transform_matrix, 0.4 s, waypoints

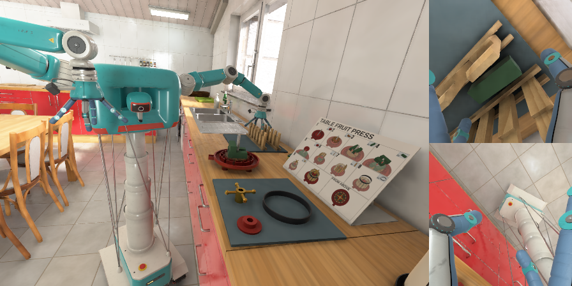R 373 -240 247, 1 1 -100, -95 31 -1, 62, tips 0 -38 123, 95 0 110, 0 38 123, -95 0 110. L 174 804 80, -3 -3 -100, -88 47 1, 119, tips 0 66 123, 97 0 108, 0 -66 123, -96 0 108. Base. Camera 1059 -322 416, -73 60 -32, 62 78 8
right matrix: -0.312 -0.950 0.008 0.373 -0.950 0.312 0.009 -0.240 -0.011 -0.005 -1.000 0.247; gripper: 0.062; thumb: 0.000 -0.038 0.123; index: 0.095 0.000 0.110; middle: 0.000 0.038 0.123; ring: -0.095 0.000 0.110
left matrix: -0.474 -0.880 -0.029 0.174 -0.880 0.475 -0.027 0.804 0.037 0.013 -0.999 0.080; gripper: 0.119; thumb: 0.000 0.066 0.123; index: 0.097 0.000 0.108; middle: 0.000 -0.066 0.123; ring: -0.096 0.000 0.108
base: 0.000 0.000 0.000

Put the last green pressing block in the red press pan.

right matrix: -0.312 -0.950 0.009 0.373 -0.950 0.312 0.009 -0.240 -0.011 -0.005 -1.000 0.246; thumb: 0.000 -0.037 0.123; index: 0.096 0.000 0.109; ring: -0.097 0.000 0.108
left matrix: -0.459 -0.888 -0.029 0.175 -0.888 0.460 -0.027 0.804 0.037 0.013 -0.999 0.042; gripper: 0.104; thumb: 0.000 0.059 0.123; index: 0.096 0.000 0.108; middle: 0.000 -0.056 0.123
